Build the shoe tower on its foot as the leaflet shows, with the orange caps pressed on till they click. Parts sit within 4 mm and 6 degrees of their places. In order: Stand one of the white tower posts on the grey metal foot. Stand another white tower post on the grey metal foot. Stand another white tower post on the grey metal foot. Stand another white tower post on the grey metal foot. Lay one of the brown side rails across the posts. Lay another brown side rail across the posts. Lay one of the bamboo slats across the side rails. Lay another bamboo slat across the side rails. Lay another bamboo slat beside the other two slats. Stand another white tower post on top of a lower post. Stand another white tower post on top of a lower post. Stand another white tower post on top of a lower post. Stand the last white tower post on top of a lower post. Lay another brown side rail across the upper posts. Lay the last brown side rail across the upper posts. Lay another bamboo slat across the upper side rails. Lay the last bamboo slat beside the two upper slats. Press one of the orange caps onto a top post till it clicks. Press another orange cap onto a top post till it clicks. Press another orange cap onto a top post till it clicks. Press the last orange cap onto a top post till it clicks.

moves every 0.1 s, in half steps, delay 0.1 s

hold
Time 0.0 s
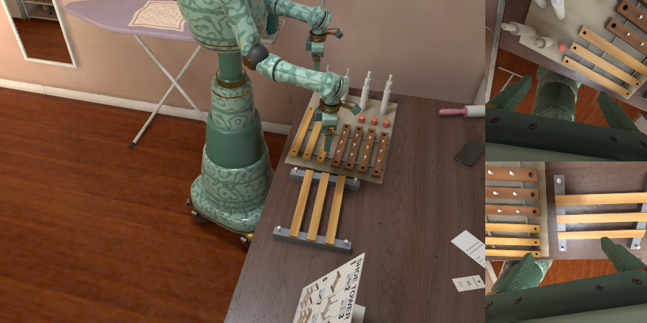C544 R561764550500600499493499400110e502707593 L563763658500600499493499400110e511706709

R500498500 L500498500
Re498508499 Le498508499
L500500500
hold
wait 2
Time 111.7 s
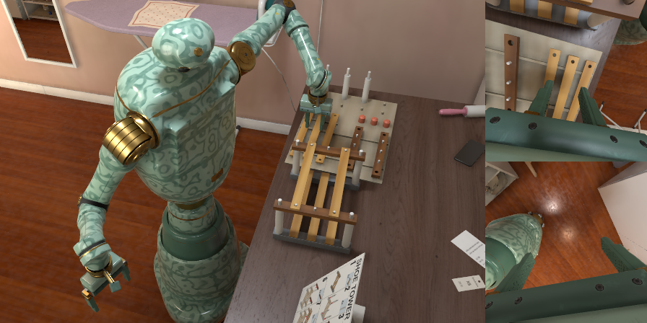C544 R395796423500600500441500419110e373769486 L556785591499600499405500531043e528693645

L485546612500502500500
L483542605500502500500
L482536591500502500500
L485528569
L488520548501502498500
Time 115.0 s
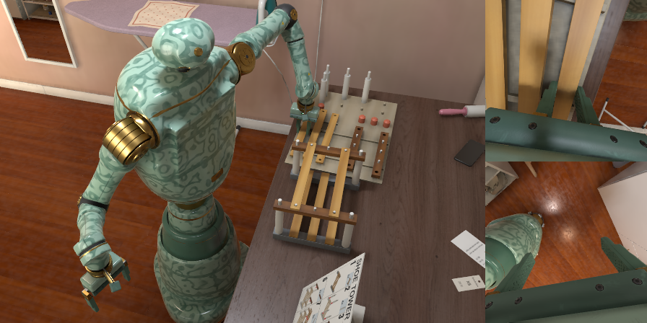C544 R395796423500600500441500419110e373769486 L551819623499600499406499533029e529699645

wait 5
L499500502
hold
hold
hold
L500476500
L503446497e471464515
L509418484e460452518
L516400469500498500500
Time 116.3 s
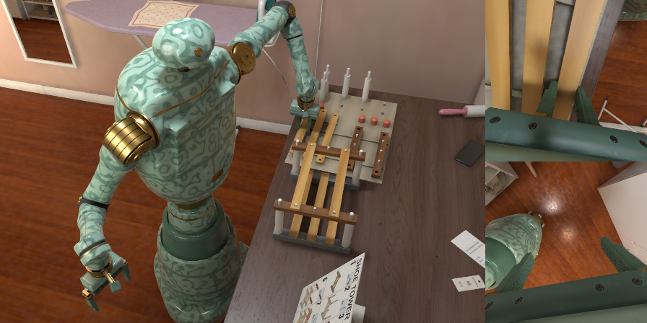C544 R395796423500600500441500419110e373769486 L551814623499600499406499533029e526695646

L524390454
L527388444
L525388437500498500500
L523392430e486478501
L522420411e518510494
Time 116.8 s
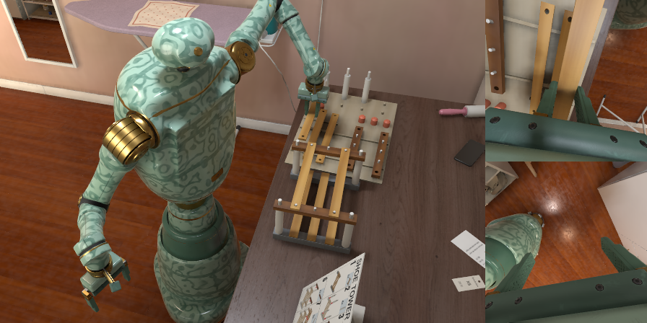C544 R395796423500600500441499419110e374769486 L556788612499600500405499532029e518682648

L523450391
L521478375500498500500
L515494367498496499500
L505500366
L496500367497498500500
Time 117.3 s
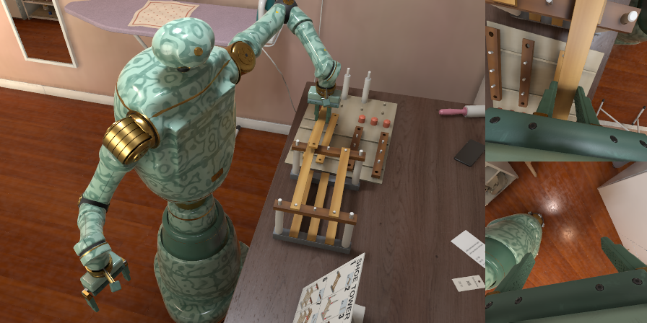C544 R395796423500600500441500419110e374769486 L562772581499600500405499530029e532695643

L493500367500496500500e577618408
L489500366
L485498368498498499500
L480498371498498499500
L479500378498498499500
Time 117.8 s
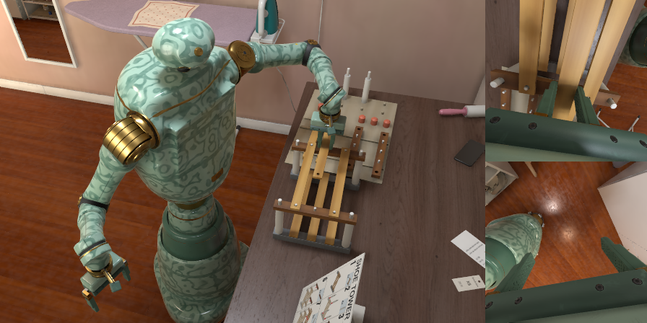C544 R395796423500600500441499419110e373769486 L560772548499600500404499528029e552723617

L478502391
L482510420
L488518450500498500500
L493514478
hold
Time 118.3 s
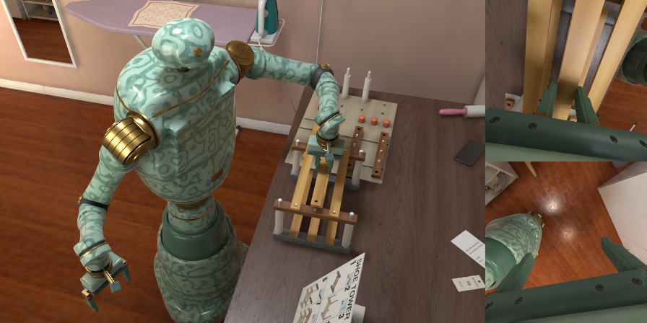C544 R395796423500600500441500419110e373769486 L555774519500600501404499527029e558730591

L499500502
hold
hold
L500504500497500500500
L497508500
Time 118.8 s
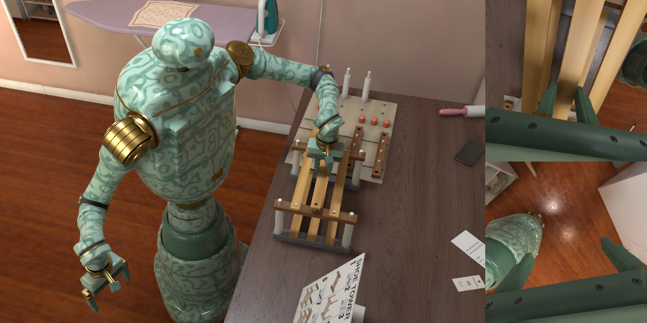C544 R395796423500600500441500419110e373769486 L555775519499600500404500526029e558730590

L499508502
L500510500
L500510500
L500510500
L500510500
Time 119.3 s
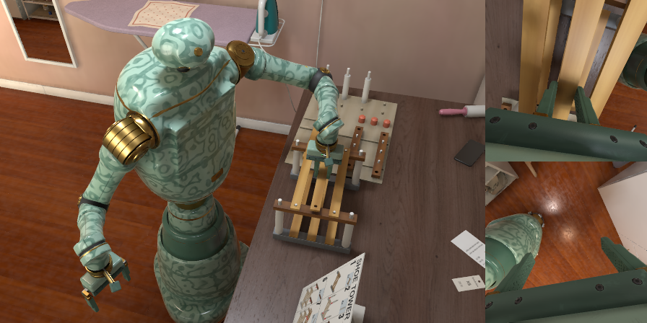C544 R395796423500600500441500419110e373769486 L554778518499600499404500526029e557732591

L499510502
L499510502
L500508500
hold
hold
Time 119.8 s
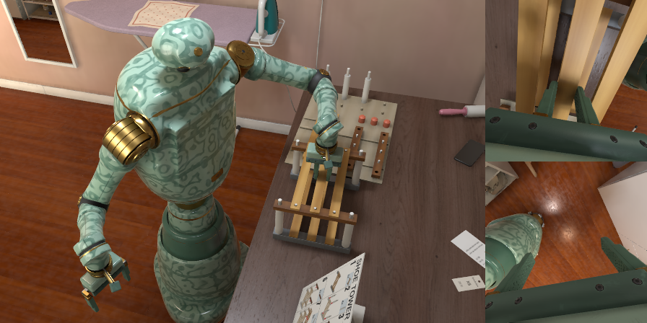C544 R395796423500600500441500419110e373769486 L554780518499600499404500526029e557734591

L500502500499502502516
hold
hold
hold
L499494502
L500474503
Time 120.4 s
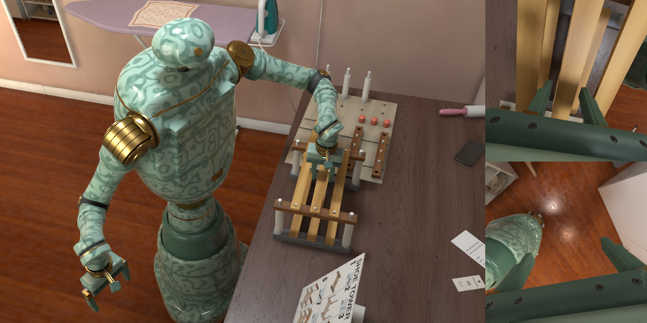C544 R395796423500600500441500419110e373769486 L554781518499600499404499527045e556734591

L501456511
L505460549e502474547
L512474590e486476589
L517488618
L518498629
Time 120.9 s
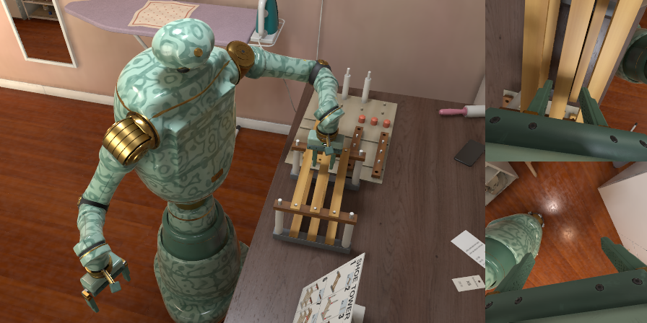C544 R395796423500600500441500419110e373769486 L556773529499600498404499527045e556728602

L518504632
L518504632
L519502630
L519502630
L518502629
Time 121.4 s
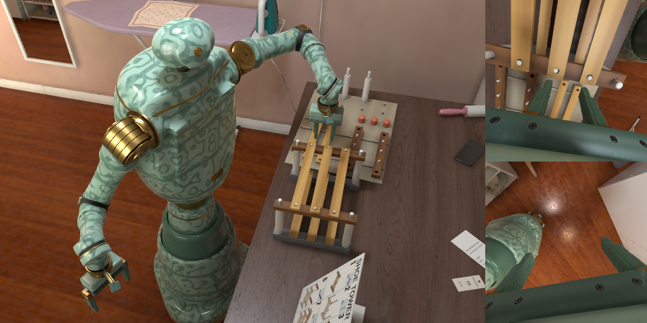C544 R395796423500600500441500419110e374769486 L561773564499600498404499527045e542710634

L518502629
L518504629e434414530
L519504630e437436524
L519504630e445452518
L518504629503500500500e453466515
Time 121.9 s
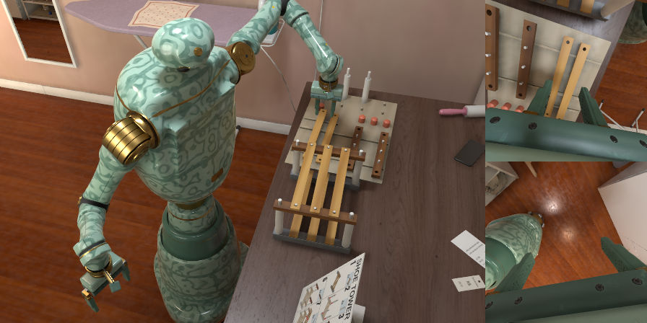C544 R395796423500600500441500419110e373769486 L566775599499600498404500527045e523684646

L518504629
L518504629
L518504629
L518504629
L518504629
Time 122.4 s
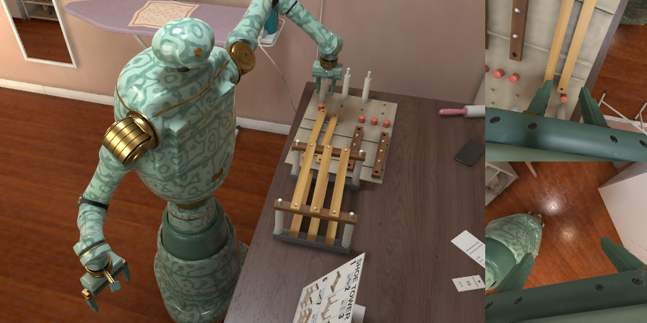C544 R395796423500600500441500419110e373769486 L571776635499600498404500526045e514679649

L516504628
L516504619
L516504607
L514504581
L508502555
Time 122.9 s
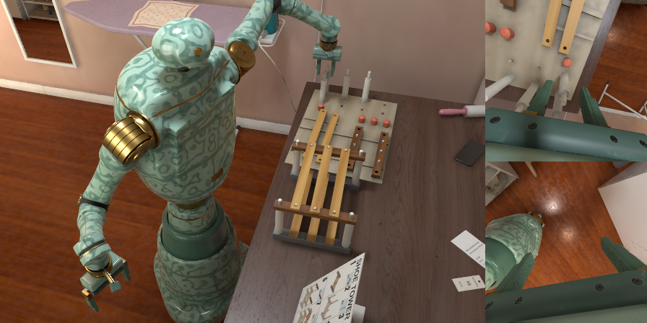C544 R395796423500600500441500419110e373769486 L576777668499600498404500527045e515687651

L503500527
L502500507
hold
hold
L501518498
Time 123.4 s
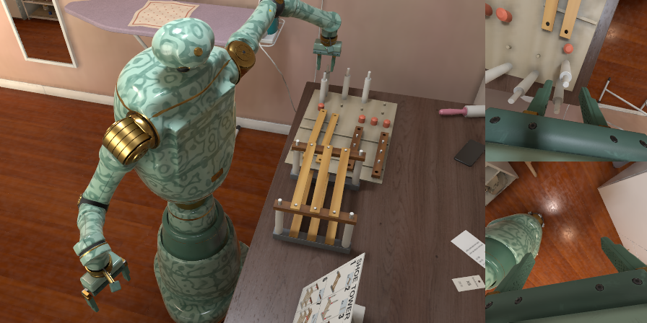C544 R395796423500600500441500419110e373769486 L577777676500600499404500527045e518690650

L501536498
L501550498
L500558500
L500560500
L500556500
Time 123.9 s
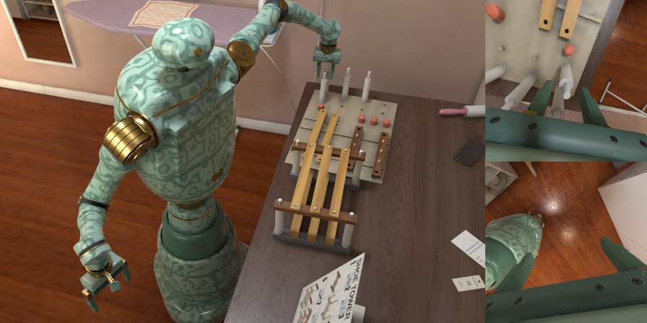C544 R395796423500600500441500419110e373769486 L577788675499600499404500527045e522695649

L500544500
L500530500
L498516499
hold
hold
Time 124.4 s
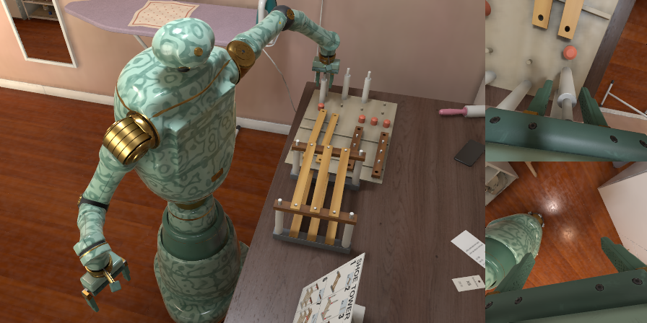C544 R395796423500600500441500419110e373769486 L577798675500600499404500527045e527701647

hold
hold
L500498500500500500460
L500498500500500500460
L500500500500500500461
hold
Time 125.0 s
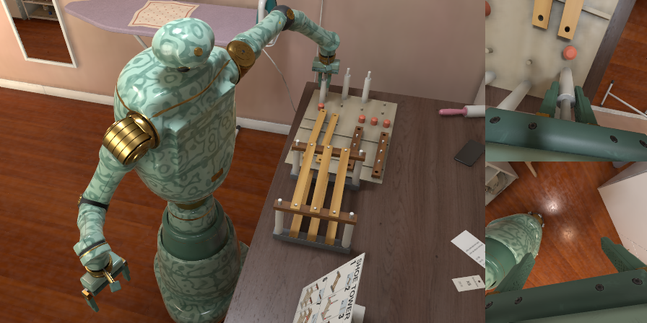C544 R395796423500600500441500419110e373769486 L577798675500600499404500527025e527701647

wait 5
L500474500
L498448496
L497428476
L498420448500500500500
L498430414
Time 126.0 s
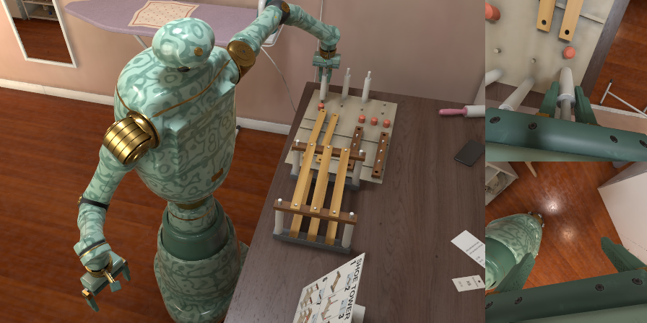C544 R395796423500600500441499419110e373769486 L577789673500600499404500527025e521695649

L498448387
L497460375
L497462373499500502500
L497460373e500480494
L495460374
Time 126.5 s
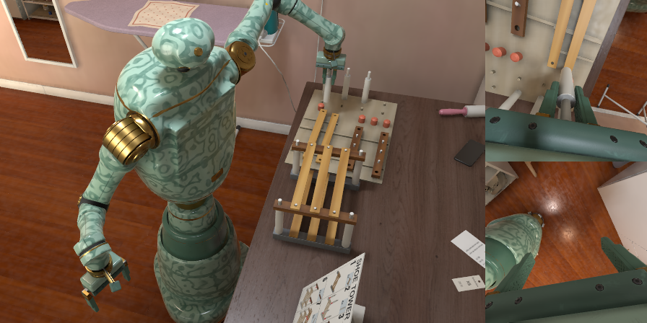C544 R395796423500600500441499419110e373769486 L577774644500600500404500527025e515681649

L495462374
L495462371
L497462373
L497462373
L495462374e553540482
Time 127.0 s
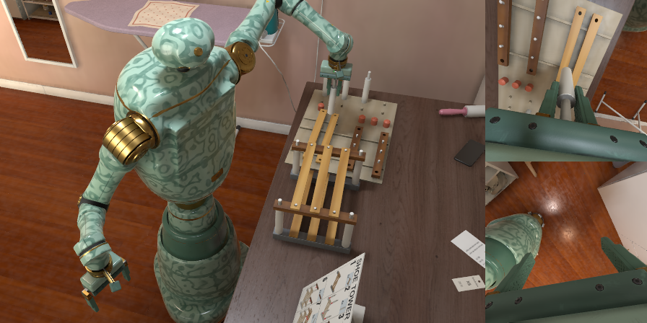C544 R395796423500600500441499419110e373769486 L576763610500600500404499527025e520679647

L495462374
L497464373
L494466376
L496464377499498502500e588654420
L498466374e587614393
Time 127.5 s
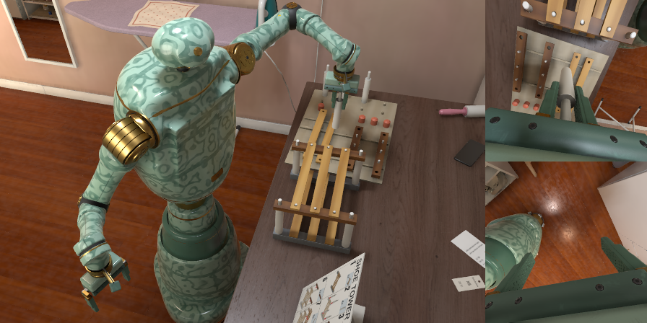C544 R395796423500600500441500419110e374769486 L574753576499600500404499527025e538701639

L499470367500502497500e583554376
L496482364e570510383
L495490366e557488388
L495494369e546488386
L496496370e534496381
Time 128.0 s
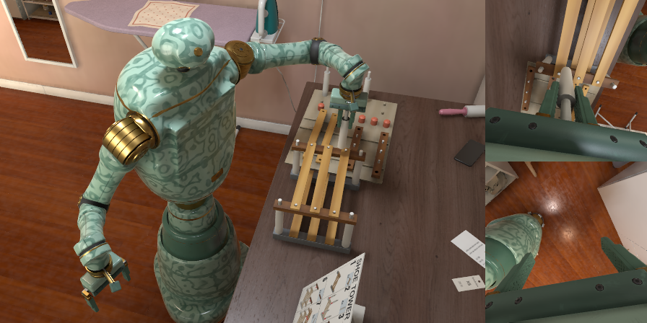C544 R395796423500600500441499419110e374769486 L573747541499600500404499527025e558714608

L495496369e524500375
L495498369e512500373
L495498369e501500371
L495496369e488498370
L495498371e477498371
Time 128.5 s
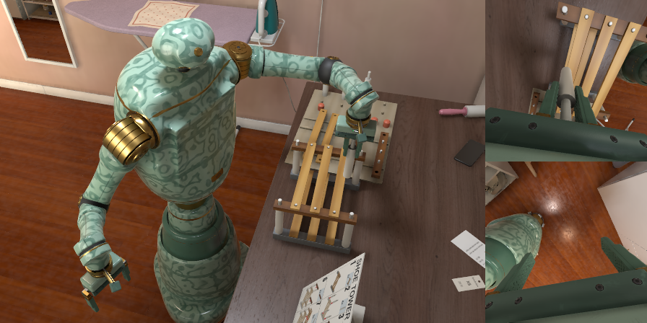C544 R395796423500600500441499419110e374770486 L573746509499600501404499527025e563713574

L494502378e466500378
L495506390
L497506415498500499500
L499506443
L500504473
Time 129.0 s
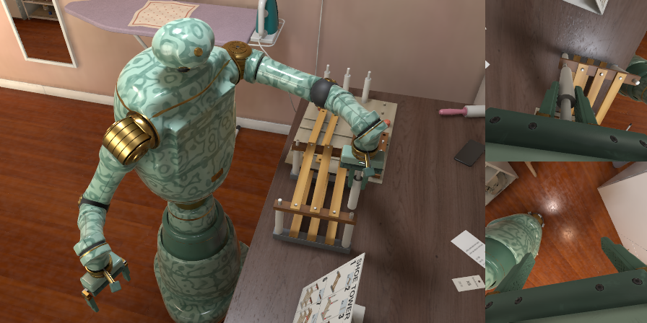C544 R395796423500600500441500419110e374769486 L571746475499600501404499527025e554711542

L499502492
L500502500
hold
hold
hold
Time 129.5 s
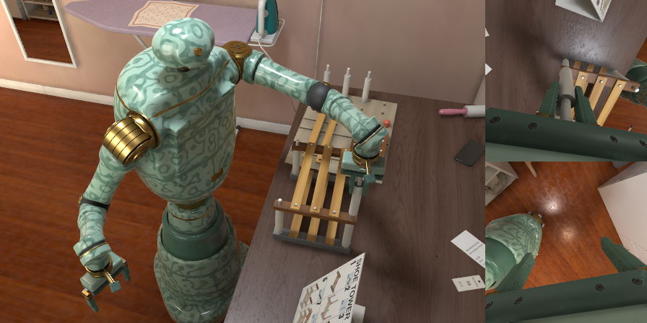C544 R395796423500600500441500419110e374769486 L571747472500600500404500527025e552711539

L500502503
L500504506
L501506508
L502506510
L502506510499500502500
L501506508
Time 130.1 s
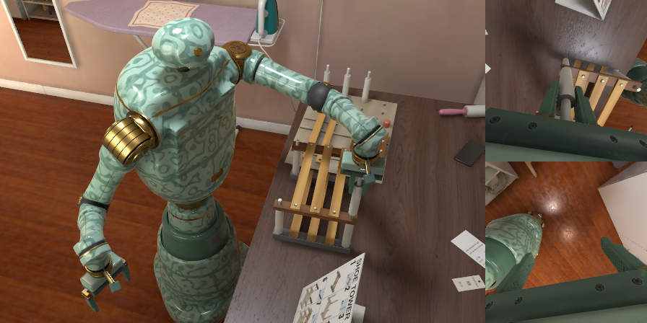C544 R395796423500600500441500419110e374769486 L571748473500600500404500527025e553713540

L499506507
L501506508
L501506508
L501508508
L499508507498500499500
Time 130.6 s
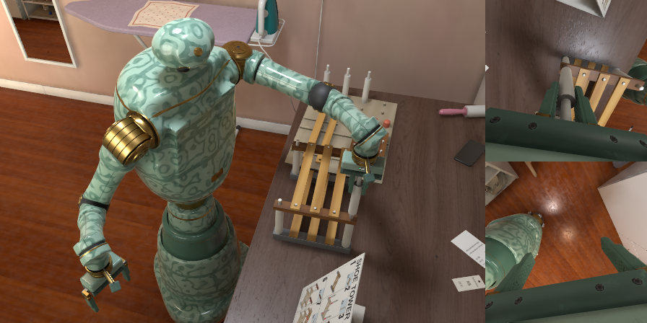C544 R395796423500600500441500419110e374769486 L572750475499600499404499527025e554714543

L499508504
L500508503
L502510501
L500510500
L499510502
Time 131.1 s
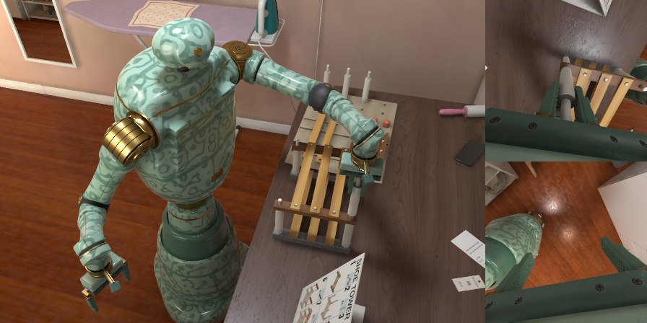C544 R395796423500600500441500419110e374769486 L572753476500600499404500527025e554717545

L499510502
L500510500
L500510500
L499510502
L499510502
